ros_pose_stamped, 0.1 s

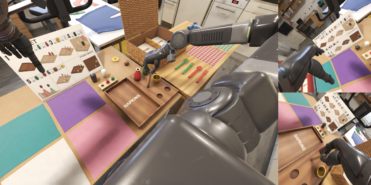R 343 -452 162, 0 -1 -100, 90 43 0, 3, tips 15 38 125, 24 56 125, 6 55 124, -10 41 62, -21 40 56. L 532 -53 344, -1 0 -100, -100 0 1, 96, tips 15 12 123, 21 -106 124, 4 -106 125, -13 -107 122, -28 -104 102. Base. Head -46 52. Camera 65 -58 610, 40 -44 -80, -72 -70 3
right_pose: {position: {x: 0.3427, y: -0.4517, z: 0.1624}, orientation: {x: 0.534, y: 0.846, z: -0.003, w: 0.001}}
right_gripper: {position: 0.0028}
right_thumb: {thumb_x: 0.0154, thumb_y: 0.0377, thumb_z: 0.1246}
right_index: {index_x: 0.0239, index_y: 0.0565, index_z: 0.1255}
right_middle: {middle_x: 0.0062, middle_y: 0.0545, middle_z: 0.1242}
right_ring: {ring_x: -0.0097, ring_y: 0.0410, ring_z: 0.0618}
right_little: {little_x: -0.0210, little_y: 0.0397, little_z: 0.0560}
left_pose: {position: {x: 0.5320, y: -0.0527, z: 0.3444}, orientation: {x: 0.707, y: -0.707, z: -0.003, w: 0.001}}
left_gripper: {position: 0.0960}
left_thumb: {thumb_x: 0.0151, thumb_y: 0.0120, thumb_z: 0.1231}
left_index: {index_x: 0.0211, index_y: -0.1057, index_z: 0.1242}
left_middle: {middle_x: 0.0040, middle_y: -0.1062, middle_z: 0.1253}
left_ring: {ring_x: -0.0125, ring_y: -0.1069, ring_z: 0.1216}
left_little: {little_x: -0.0281, little_y: -0.1044, little_z: 0.1022}
base: {forward: 0.0000, left: 0.0000, turn_left: 0.000}
head: {pan: -0.801, tilt: 0.899}

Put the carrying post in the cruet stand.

right_pose: {position: {x: 0.3427, y: -0.4517, z: 0.1622}, orientation: {x: 0.534, y: 0.846, z: -0.003, w: 0.001}}
right_gripper: {position: 0.0000}
right_thumb: {thumb_x: 0.0154, thumb_y: 0.0387, thumb_z: 0.1236}
right_index: {index_x: 0.0234, index_y: 0.0559, index_z: 0.1249}
right_middle: {middle_x: 0.0062, middle_y: 0.0535, middle_z: 0.1236}
right_ring: {ring_x: -0.0098, ring_y: 0.0412, ring_z: 0.0612}
right_little: {little_x: -0.0214, little_y: 0.0398, little_z: 0.0559}
left_pose: {position: {x: 0.5320, y: -0.0527, z: 0.3442}, orientation: {x: 0.707, y: -0.707, z: -0.002, w: 0.000}}
base: {forward: 0.0000, left: 0.0001, turn_left: 0.000}
